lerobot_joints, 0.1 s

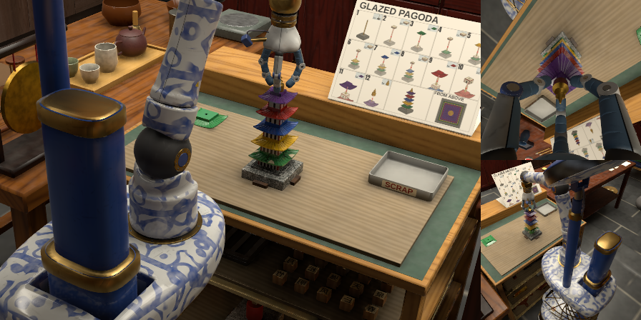R joints 8 17 6 92 -2 72 -20, 509 -25 1072, -1 0 -100, 95 32 -1, 35, tips 0 -25 147, 22 13 146, -22 13 147. Torso joints 523. Base. Camera -944 -722 1777, 76 42 -50, 50 -87 4
{"j1.pos": 7.6, "j2.pos": 17.2, "j3.pos": 5.6, "j4.pos": 91.8, "j5.pos": -2.0, "j6.pos": 71.5, "j7.pos": -20.0, "grip.pos": 25, "thumb_x.pos": 0.0, "thumb_y.pos": -25.4, "thumb_z.pos": 146.7, "index_x.pos": 21.8, "index_y.pos": 12.6, "index_z.pos": 146.4, "middle_x.pos": -22.4, "middle_y.pos": 13.0, "middle_z.pos": 146.6, "t1.pos": 522.9, "forward.pos": 0.0, "left.pos": 0.0, "turn_left.pos": 0.0}

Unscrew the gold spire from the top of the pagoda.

{"j1.pos": 4.2, "j2.pos": 17.1, "j3.pos": 1.3, "j4.pos": 92.0, "j5.pos": -0.5, "j6.pos": 71.3, "j7.pos": 7.7, "grip.pos": 25, "thumb_x.pos": 0.0, "thumb_y.pos": -25.5, "thumb_z.pos": 146.7, "index_x.pos": 21.9, "index_y.pos": 12.6, "index_z.pos": 146.3, "middle_x.pos": -21.8, "middle_y.pos": 12.9, "middle_z.pos": 146.6, "t1.pos": 522.9, "forward.pos": 0.2, "left.pos": 0.0, "turn_left.pos": 0.0}
